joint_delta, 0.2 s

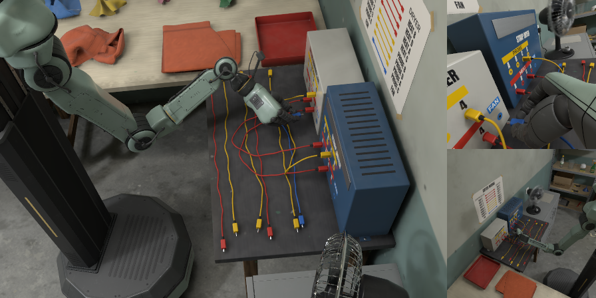R joints -35 18 100 -47 -82 112, 687 231 67, 69 28 -66, 37 -93 0, 0, tips 21 43 148, 21 70 149, 8 54 76, -14 52 67. Torso joints 592. Base. Camera 713 -761 1222, -16 58 -80, 98 17 -7

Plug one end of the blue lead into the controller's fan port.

R500539422462479564499t501514496i502486495m500500500r500499500 B500500500
